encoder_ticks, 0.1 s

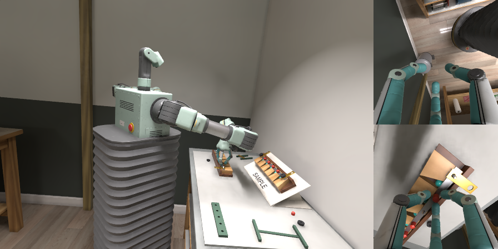R joints 71 40 -79 104 -141 110 63, 491 -194 67, 3 1 -100, -80 60 -1, 25, tips 0 -20 147, 17 10 146, -18 10 147. L joints 109 78 -104 126 -121 111 -101, 356 383 197, 0 0 -100, -39 -92 0, 44, tips 0 30 147, 26 -15 147, -26 -15 147. Torso joints 434. Base. Camera -508 -913 547, 66 72 -21, 74 -66 9
2850,2504,1148,3226,440,3294,2769,25,0,-20,147,17,10,146,-18,10,147,3286,2935,866,3483,675,3313,898,44,0,30,147,26,-15,147,-26,-15,147,434,0,0,2048

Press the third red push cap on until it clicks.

2856,2502,1146,3224,443,3301,2767,25,0,-20,147,17,11,146,-18,11,147,3286,2935,866,3483,675,3313,898,44,0,30,147,26,-15,147,-26,-15,147,434,0,0,2048
